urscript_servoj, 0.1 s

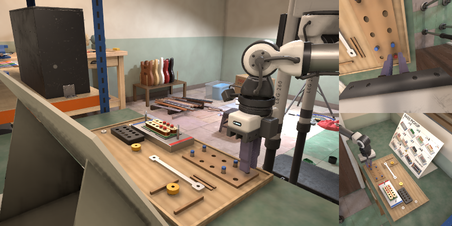R joints -70 96 90 133 86 86 28, 590 19 37, 0 0 -100, -100 2 0, 16. Torso joints 648. Camera 1039 275 316, -62 -71 -32, -76 65 1
servoj([-1.2155, 1.6693, 1.5776, 2.3241, 1.5020, 1.5011, 0.4815])
rq_move(218)
set_torso([0.648])

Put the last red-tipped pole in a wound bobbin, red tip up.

servoj([-1.2164, 1.6679, 1.5810, 2.3248, 1.5057, 1.4996, 0.4819])
rq_move(255)
